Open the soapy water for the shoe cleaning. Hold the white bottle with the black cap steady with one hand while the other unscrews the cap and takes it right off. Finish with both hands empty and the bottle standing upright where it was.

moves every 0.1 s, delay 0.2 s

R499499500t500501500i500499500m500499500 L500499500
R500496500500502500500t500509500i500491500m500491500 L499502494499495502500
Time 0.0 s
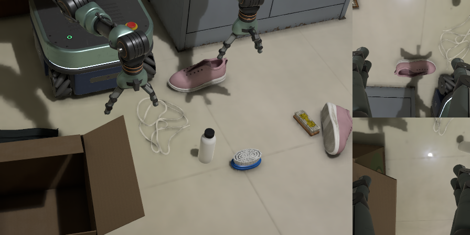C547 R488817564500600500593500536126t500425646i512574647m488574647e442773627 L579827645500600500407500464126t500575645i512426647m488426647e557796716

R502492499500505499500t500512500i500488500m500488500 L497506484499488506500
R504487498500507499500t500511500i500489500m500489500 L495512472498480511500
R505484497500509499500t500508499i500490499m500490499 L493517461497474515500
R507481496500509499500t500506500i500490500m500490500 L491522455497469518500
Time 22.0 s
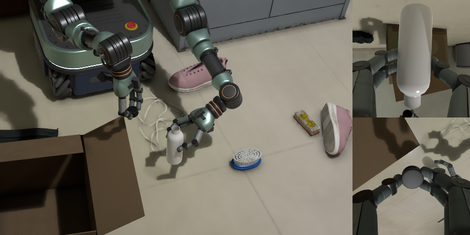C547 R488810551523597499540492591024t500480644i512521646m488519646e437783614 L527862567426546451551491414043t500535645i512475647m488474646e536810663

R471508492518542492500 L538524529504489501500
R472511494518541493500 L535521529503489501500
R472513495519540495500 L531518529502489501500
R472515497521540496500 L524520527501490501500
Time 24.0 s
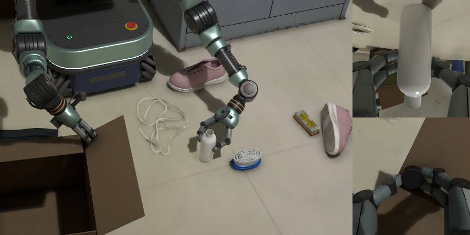C547 R456834547549586511561475425024t500480644i512521646m488519646e406809613 L556888591441549435574501433043t500535645i512475646m488475645e545821682

R500499500500501500500t500499500i500499500m500499500 L499500500500500499500t500499500i500501500m500501500
Rt500499500i500501500m500501500 Lt500501500i500499500m500499500
R499499500500500500500t500498500i500503500m500502500 L500499501500500500500t500502500i500498500m500498500
R497494500499499499500t500498500i500504500m500504500 L504498505t500503500i500497500m500497500
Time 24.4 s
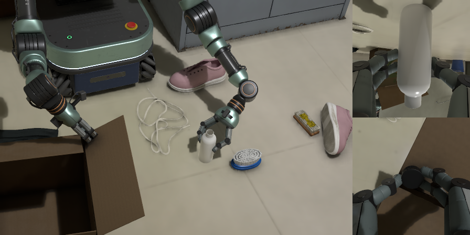C547 R456834548549587511561475425026t500478645i512521646m488520646e406809613 L556888590441549435574500433045t500537645i512474646m488474646e545822682

R493486499498499499500t500493500i500508500m500509500 L509496511t500507500i500489500m500489500
R490479499496500497500t500491500i500508500m500510500 L515493518t500517500i500479500m500479501
R488474499493500494500t500493500i500505500m500507500 L520491523t500517500i500478500m500478501
R486473499491500492500 L523491526t500509500m500485500
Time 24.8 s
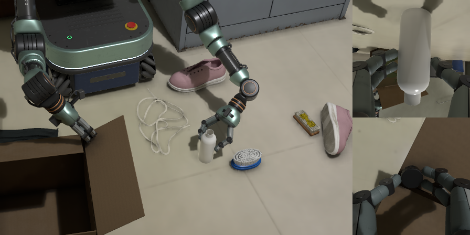C547 R454832547550586510561473425034t500474645i512526646m488525646e405809613 L558887593441549436574500433055t500541645i512470647m488469646e546822684

R488474498491500492500 L521492524t500501500
R489475498493500494500 L519493522
R490478499496500496500 L515494518
R493483499498500498500 L511495513
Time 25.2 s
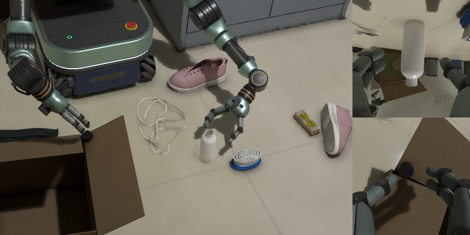C547 R449821546558582499557459429047t500468645i512531646m488531646e397811613 L567884603441549435574500433089t500555646i512449647m488448647e551824693

R497492500t500500501 L505497506
hold
hold
hold
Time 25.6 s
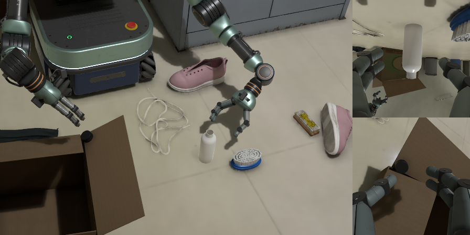C547 R447814546561579496556454431047t500468645i512531646m488531646e393810613 L572883608441549435574500433089t500554646i512448647m488448647e553823697

hold
hold
R500499500 L500499499
hold
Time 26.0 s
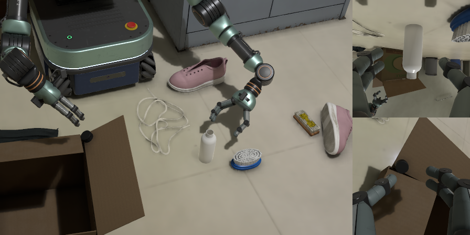C547 R447814546561579496556454431047t500468646i512531646m488531646e393810612 L572883608441549435574500433089t500554646i512448647m488448647e553823697

hold
hold
hold
hold
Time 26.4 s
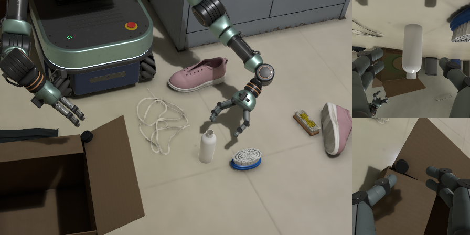C547 R447814546561580497556454431047t500468646i512531646m488531646e393810612 L572883608441549435574500433089t500554646i512448647m488448647e553823696

hold
hold
hold
hold
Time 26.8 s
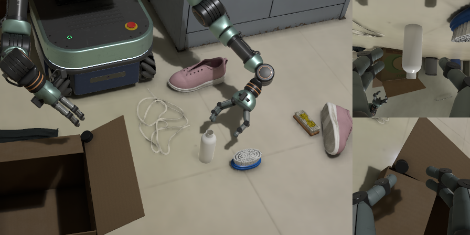C547 R447814546561580497556454431047t500468646i512531646m488531646e393810612 L572883608441549435574500433089t500554646i512448647m488448647e553823696

hold
hold
hold
hold
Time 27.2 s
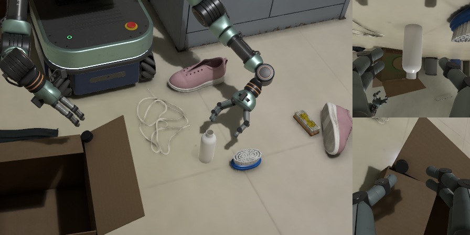C547 R447814546561580497556454431047t500468646i512531646m488531646e393810612 L572883608441549435574500433089t500554646i512448647m488448647e553823696

done
